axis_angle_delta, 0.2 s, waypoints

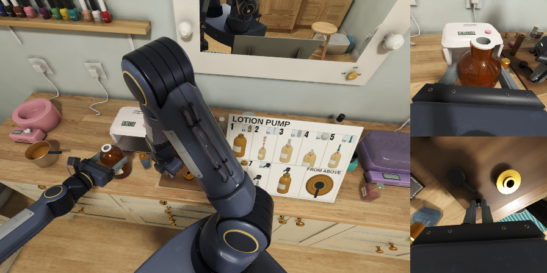R 389 -195 32, 0 0 -100, -98 -18 1, 11. L 549 -67 103, 40 -86 -34, -91 -42 0, 78. Base. Head -42 53. Camera 29 -50 749, 45 -41 -80, -67 -74 0

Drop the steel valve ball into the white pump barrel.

right position: 0.1 0.1 2.8; rotation: 0.77 -0.64 0.01 0.4; gripper: 0.8
left position: 0.0 0.0 0.0; rotation: 0.70 -0.40 0.59 0.1; gripper: 7.2
base: 0.0 0.0 0.0
